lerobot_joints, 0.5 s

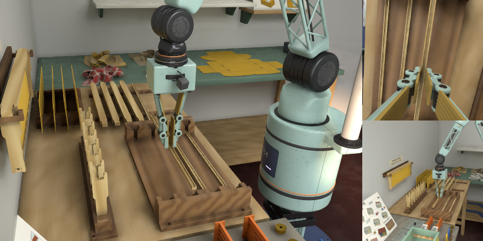R joints -18 23 129 -2 28 103, 557 161 112, 0 -2 -100, 99 11 -1, 11. Torso joints 57. Base. Camera 743 1096 621, -21 -88 -42, -98 21 4
{"j1.pos": -17.6, "j2.pos": 23.0, "j3.pos": 129.2, "j4.pos": -2.3, "j5.pos": 28.4, "j6.pos": 103.4, "grip.pos": 6, "t1.pos": 57.3, "forward.pos": 0.0, "left.pos": 0.0, "turn_left.pos": 0.0}

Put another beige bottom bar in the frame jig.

{"j1.pos": -17.4, "j2.pos": 23.6, "j3.pos": 129.8, "j4.pos": 0.2, "j5.pos": 26.4, "j6.pos": 101.5, "grip.pos": 0, "t1.pos": 57.3, "forward.pos": 0.1, "left.pos": 0.0, "turn_left.pos": 0.0}
